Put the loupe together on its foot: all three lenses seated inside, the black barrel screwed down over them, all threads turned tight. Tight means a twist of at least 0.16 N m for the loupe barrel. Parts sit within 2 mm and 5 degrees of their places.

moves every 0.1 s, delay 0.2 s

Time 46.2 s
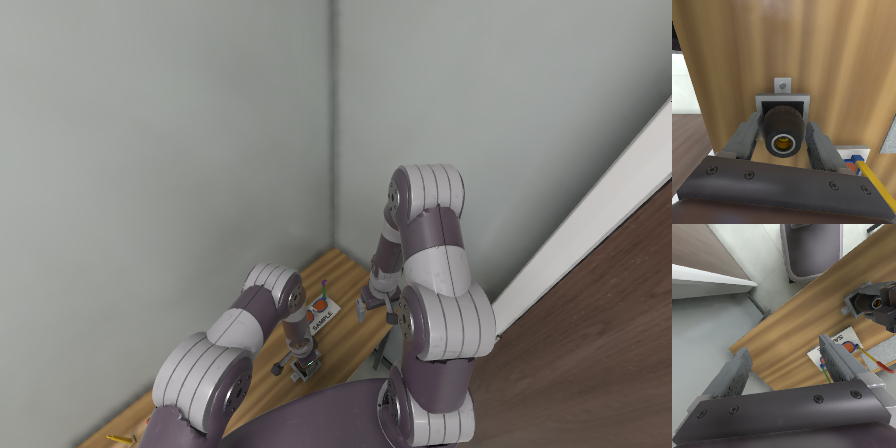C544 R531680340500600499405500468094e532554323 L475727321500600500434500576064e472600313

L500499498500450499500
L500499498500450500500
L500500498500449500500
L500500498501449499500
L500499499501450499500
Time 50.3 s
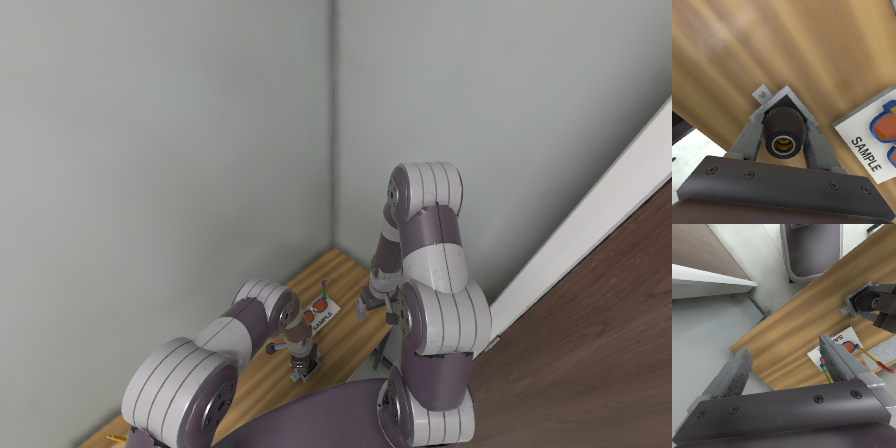C544 R531680341500600499405500468094e532554324 L475728322499600499518501598054e469603305

L500500499500523500500
L500500499500512500510
hold
L499499499500497500500
L499499499500485500500
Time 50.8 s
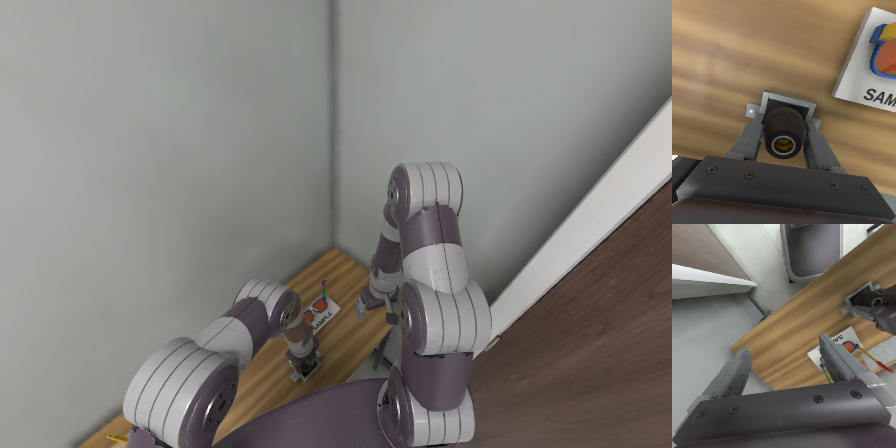C544 R531680340500600499405500468094e532554324 L475728322499600499567501575059e469603305

L499499499500472500500
L500499499500460500500
L500499499500452500500
L500499498500449500500
L499499498500449500500
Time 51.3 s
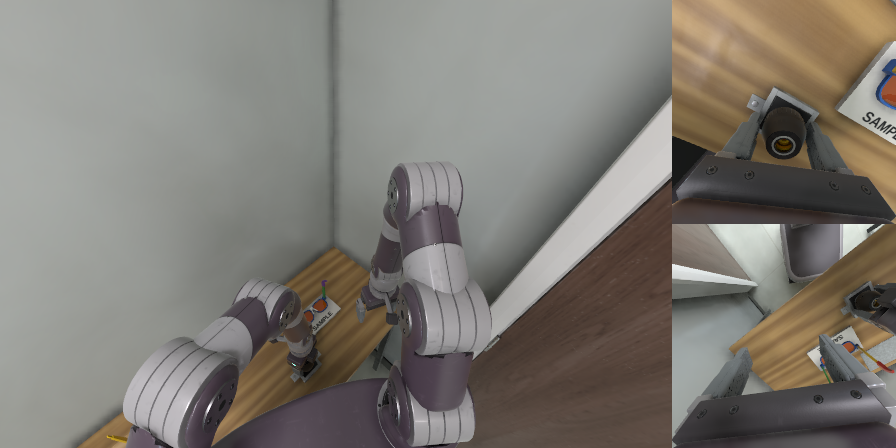C544 R531680340500600499405500468094e532554324 L475728322499600498534502594064e469603305

L500499499501449500500
L500500499501449500500
L500500498500449500500
L500499498500449500500
L500499499500450500500
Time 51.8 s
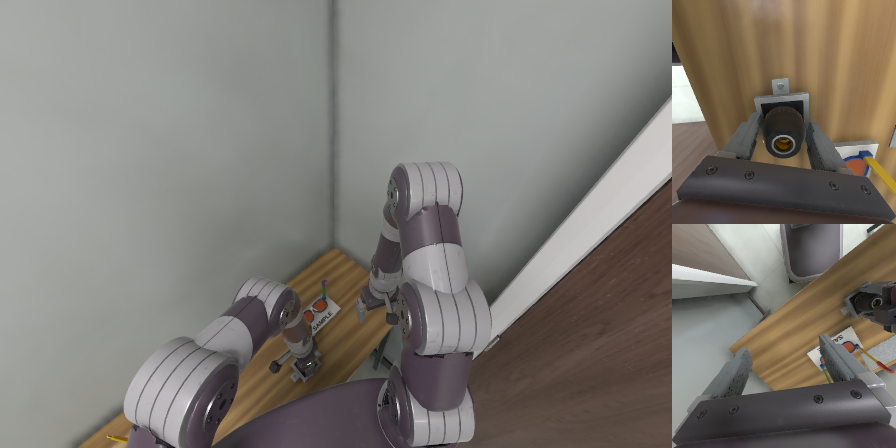C544 R531680340500600499405500468094e532554324 L475728321500600499442501582064e469602306

L500500498500449500500
L500499499500449500500
L500499499500449500500
L500499500501449500500
L500500499501449500500
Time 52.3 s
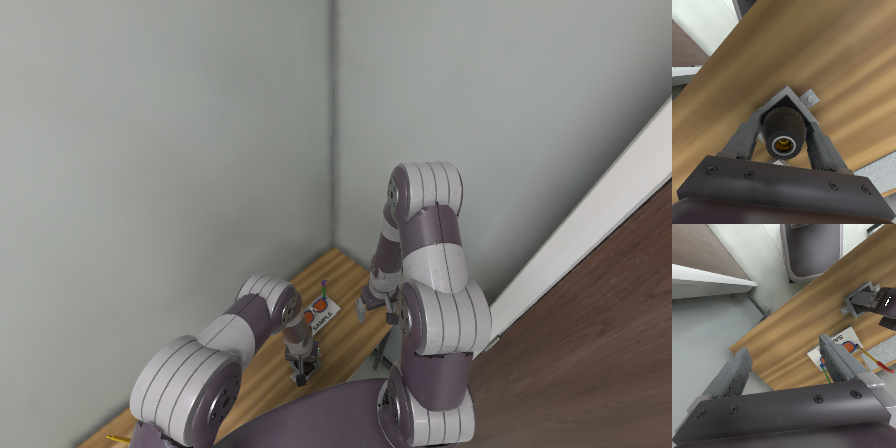C544 R531680340500600499405500468094e532554324 L475728321500600500401500489064e470602308

L500499499500449499500
L500499499500449500500e500500500
L500499500500450500500e500501498
L499499500501451500500e500501497
L499499499500459500500
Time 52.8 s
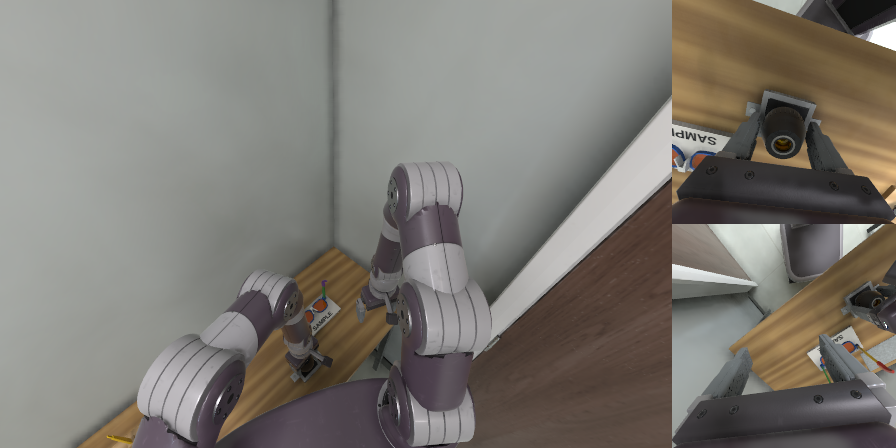C544 R531680340500600499405500468094e532554324 L476728321500600500452500412064e471601309

Re500500501 L500499499500470501485e500501497
L500500499500483501500
L499499500501493500500
L499499499
L499499499500499500500
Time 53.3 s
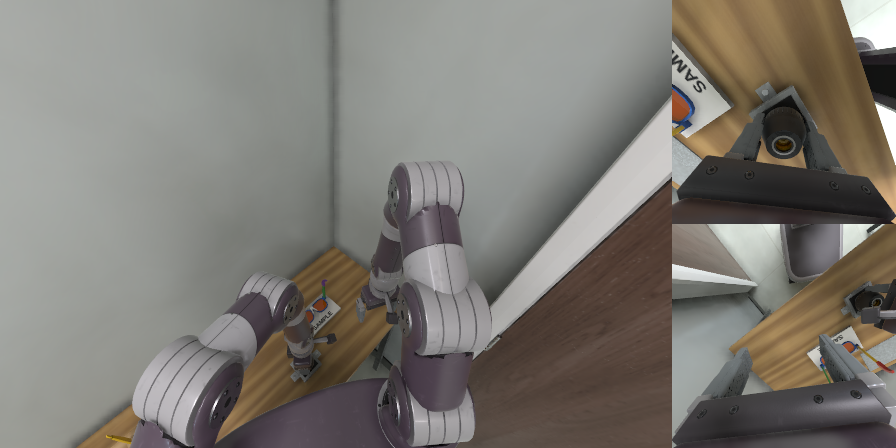C544 R531679340500600499405500468094e532554324 L476727322499600500506500400053e471601308

L500500499500500500494
hold
hold
L499499499
hold
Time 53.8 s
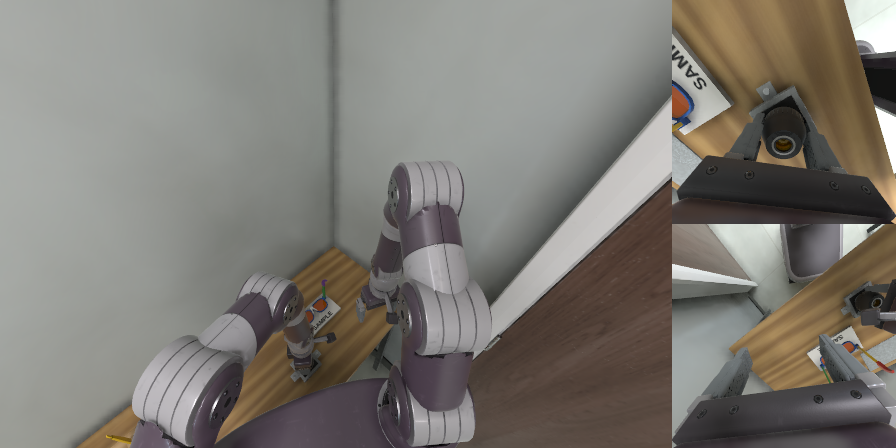C544 R531679341500600499405500468094e532554324 L476727322499600500508501400053e471601308

hold
L500500499500513500500
L500500499500529500500
L499499499500540500500
L499499499500546500500
L499500499500550500500
L499500499500550500500
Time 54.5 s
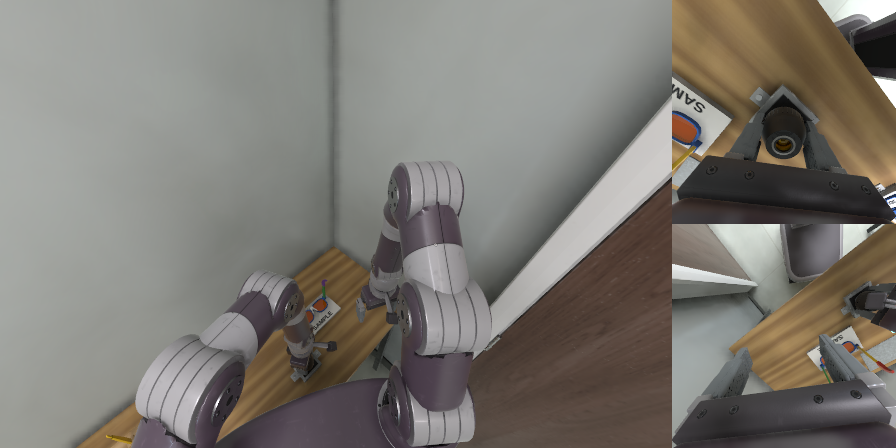C544 R531679341500600499405500468094e532554324 L476727322500600500472500404053e471601309

L499500499500550500500
L499500499500550500500
L499500500500549500500
L498500500500549501500
L498500500501550501500
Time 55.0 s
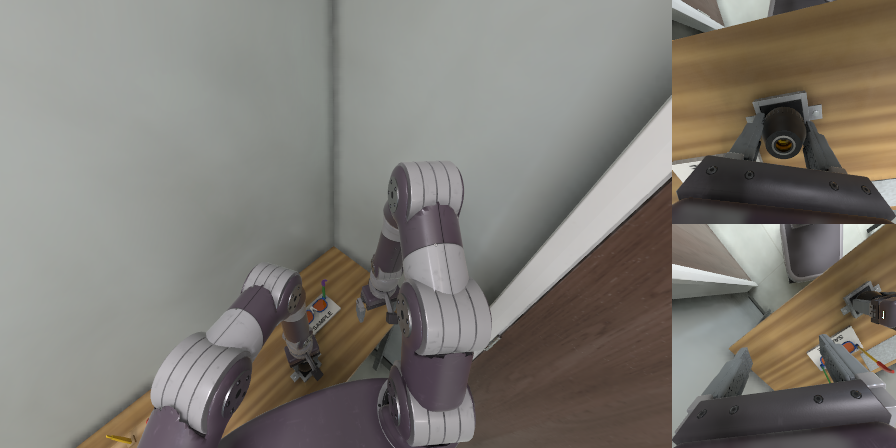C544 R531679341500600499405500468094e532554324 L475727321500600500405501467053e472600313

L498500500500550501500
L499500500500550501500
L499500500500550501500
L499500501501549501500
L499500501501549501500
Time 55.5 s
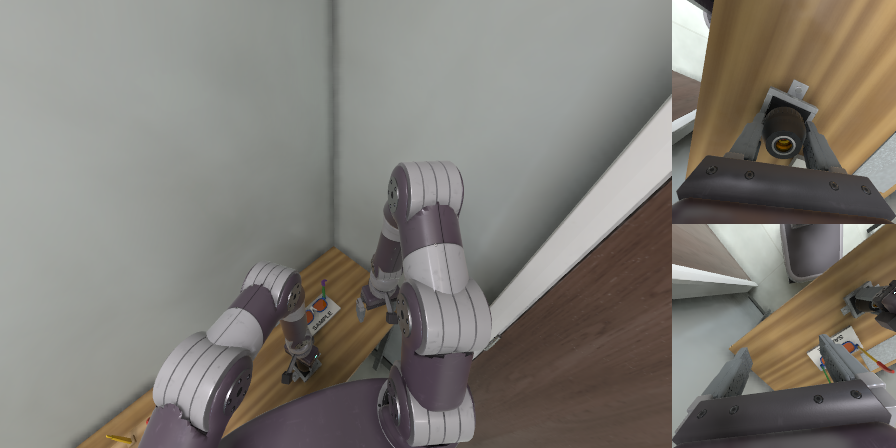C544 R531679341500600499405500468094e532554324 L475727321501600500424501565053e472600313

L499500501501549501500
L499500501501550501500
L499500501501549501500
L499500501501548501500
L499500501501541501500
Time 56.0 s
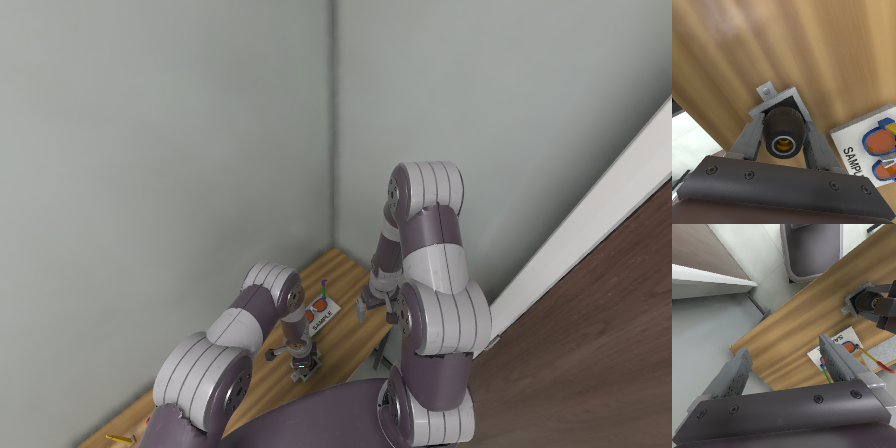C544 R531679341500600499405500468094e532554324 L475727321501600499500501600053e471600314

L500500501501533501500
L500500501501522501500
L499500501501512501510
hold
L500499501501497500500
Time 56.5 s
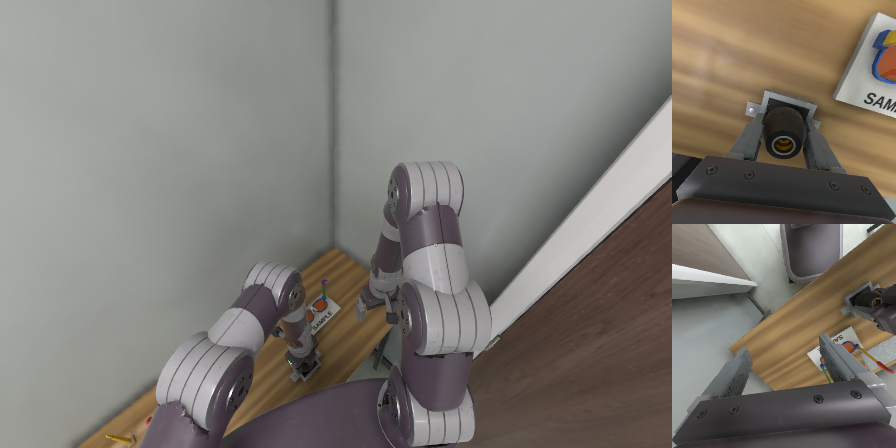C544 R531679341500600499405500468094e532554324 L475727321500600499564501577053e472600314

L500499500501484500500
L500499499500471500500
L500499498500460499500
L499499498500452499500
L499499498501450499500
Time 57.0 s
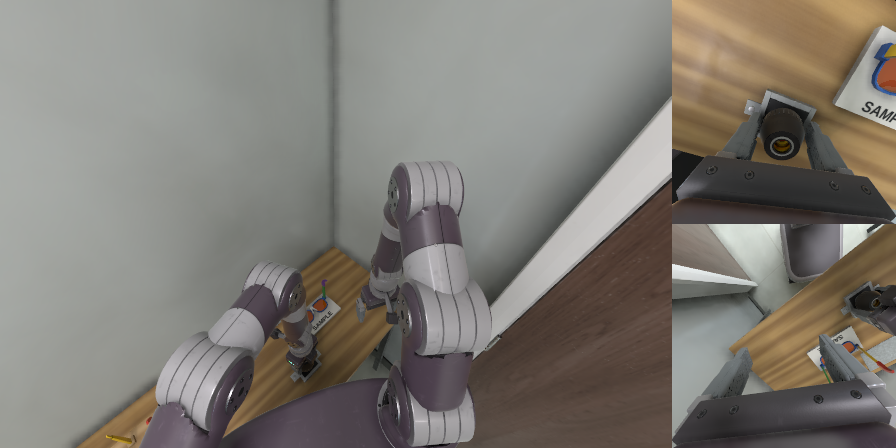C544 R531679340500600499405500468094e532554324 L475727322500600499549501587063e472600314

L499500497500450500500
L500499498500450500500
L500499498500450499500
L500500498500450499500
L499500498500449499500
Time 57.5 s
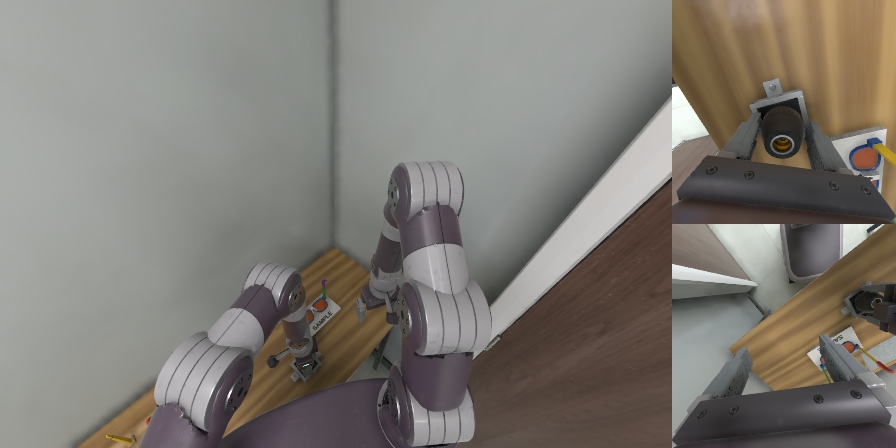C544 R531679340500600499405500468094e532554324 L475727322500600500458500591063e472600313

L499499498500449499500
L500499498500450500500
L500499498500450500500
L500499498501450499500
L500500498501449499500
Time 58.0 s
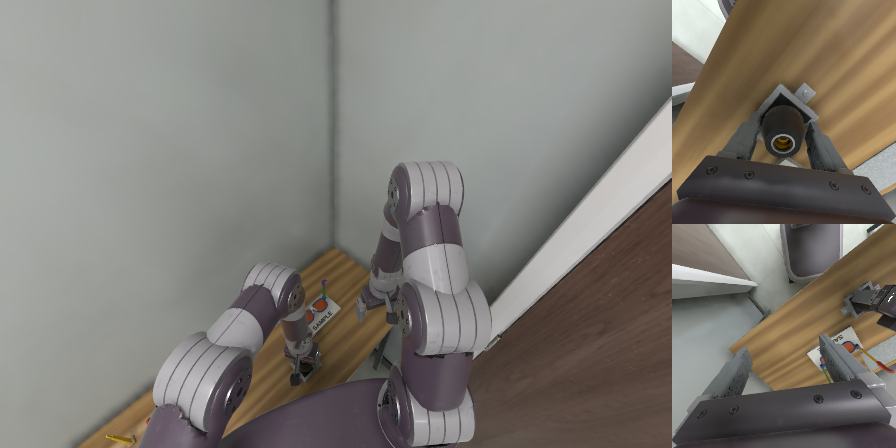C544 R531679340500600499405500468094e532554324 L475728321500600500401500516063e472600313

L500500498500450500500
Re500500501 L500499499500451500500e499501496
Re500499501 L500499499500449500500e498501492
Re500499501 L500499499500449500500e497502491
Re500499501 L499499499500451500500e498502491
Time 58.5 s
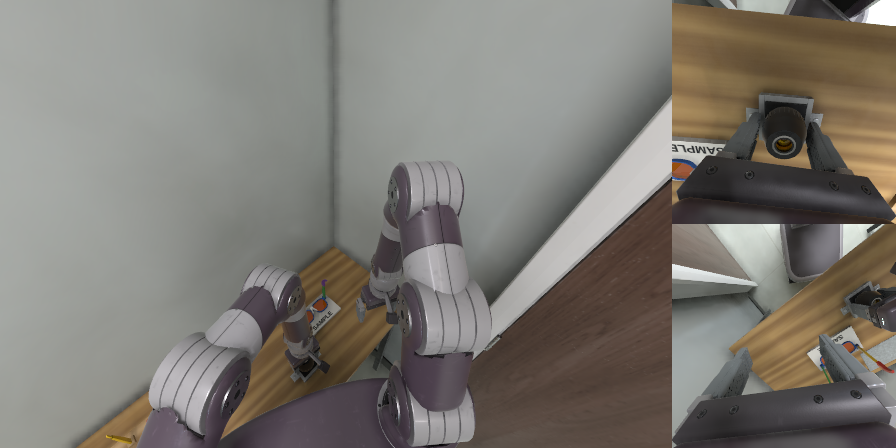C544 R531679340500600499405500468094e532554324 L476728321500600501430501429063e472601312

L499499499500460501500
L500499499500470501485
L500499500501483500500
L499499500501493500500
hold
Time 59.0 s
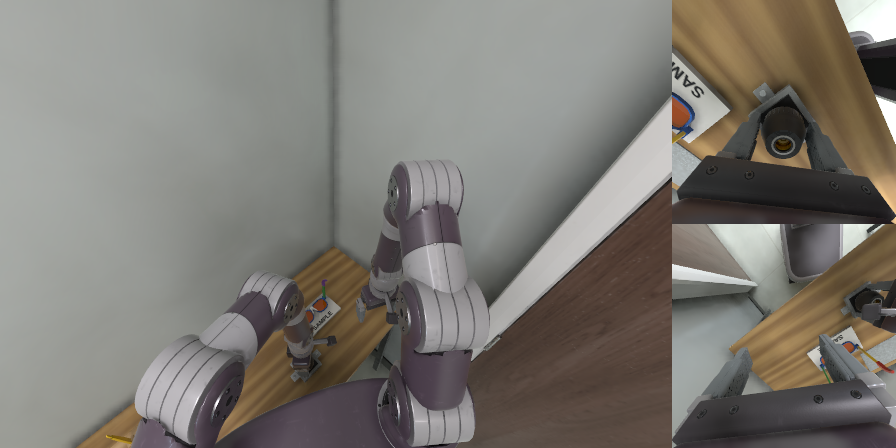C544 R531679340500600499405500468094e532554324 L476727321499600500503500400058e471601308

hold
L499500499500500500494
hold
hold
hold
